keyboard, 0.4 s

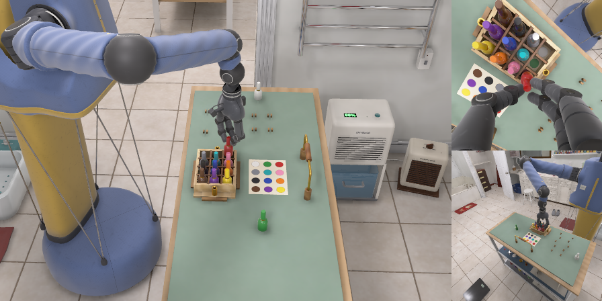R 17 1186 1429, -1 100 2, -52 -2 85, 6, tips 0 -15 177, 15 15 179, -15 13 177. Base. Camera 1309, 0 66 75, 100 0 0

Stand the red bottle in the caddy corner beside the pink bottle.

> d1 f26 s1 x6
